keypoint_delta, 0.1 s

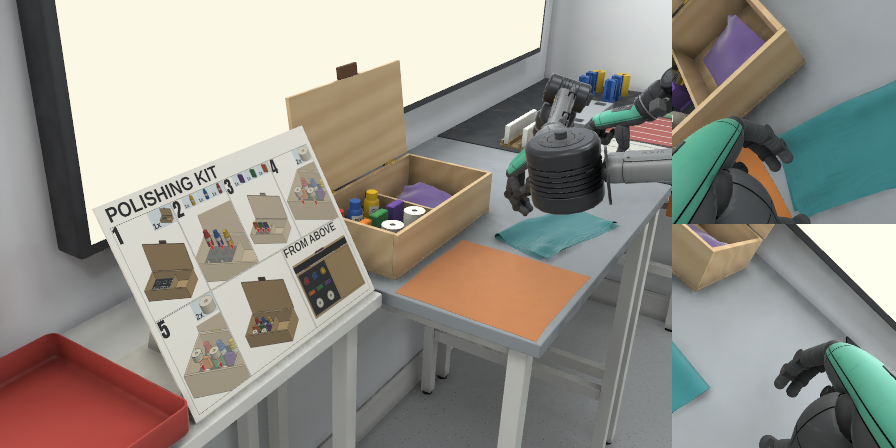R 557 548 1509, -12 99 8, -85 -15 50, 45, tips 14 17 124, 24 77 125, 6 77 125, -10 41 66, -21 39 59. L 382 551 1276, 30 93 -22, 72 -37 -59, 50, tips 15 -14 124, 24 -79 125, 6 -79 125, -10 -40 66, -22 -39 59. Base. Camera 1439, 0 42 91, 100 0 0

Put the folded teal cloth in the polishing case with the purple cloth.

R500500500496499502504501498t500500500i500500500m500500500r500500500l500500500 L511499509483504484492502508t500500500i500500500r500500500l500499500 B500500500
